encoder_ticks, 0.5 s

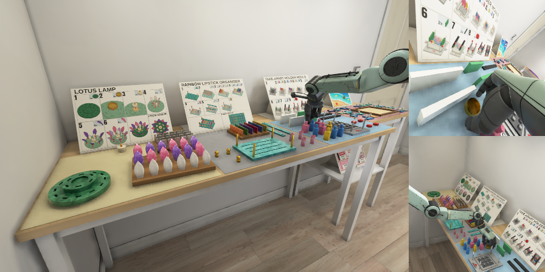R joints -3 41 40 -36 -60 65, 809 -62 26, 3 -4 -100, 64 -76 5, 37, tips 20 17 148, 19 94 150, 8 53 90, -13 49 80. Torso joints 782. Base. Camera -94 756 357, 91 -20 -36, -22 -98 -2
2017,2518,2508,1638,1360,2783,37,20,17,148,19,94,150,8,53,90,-13,49,80,782,0,0,2048

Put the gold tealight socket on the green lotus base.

2018,2522,2491,1634,1372,2793,25,20,25,148,20,85,150,8,53,90,-14,48,80,782,0,0,2048
